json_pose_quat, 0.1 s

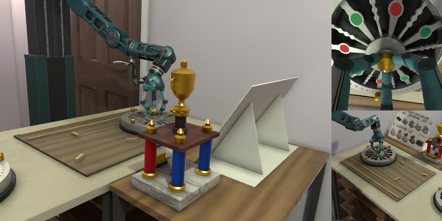R 584 44 78, 7 1 -100, 36 93 3, 26, tips 0 -22 152, 17 10 151, -20 11 152. Base. Camera 1260 -828 353, -56 79 -24, 81 59 5
{"arm": {"position": [0.584, 0.044, 0.078], "rotation": [0.032, 0.185, 0.982, 0.011], "gripper": 0.026, "thumb": [0.000, -0.022, 0.152], "index": [0.017, 0.010, 0.151], "middle": [-0.020, 0.011, 0.152]}, "base": [0.000, 0.000, 0.000]}

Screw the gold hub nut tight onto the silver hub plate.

{"arm": {"position": [0.584, 0.042, 0.078], "rotation": [0.061, 0.430, 0.900, 0.038], "gripper": 0.012, "thumb": [0.000, -0.014, 0.149], "index": [0.009, 0.005, 0.147], "middle": [-0.008, 0.004, 0.147]}}
